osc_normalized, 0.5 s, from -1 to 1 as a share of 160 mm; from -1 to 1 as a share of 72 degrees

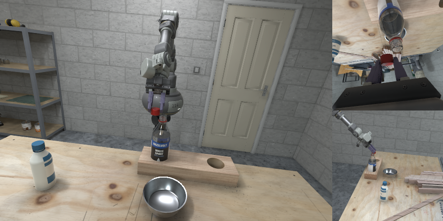R 529 -486 280, 52 -46 -72, 67 74 0, 34. Camera 986 -848 484, -70 63 -34, 65 76 9

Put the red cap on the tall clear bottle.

[0.030, 0.133, -0.009, 0.000, 0.000, 0.000, 0.49]
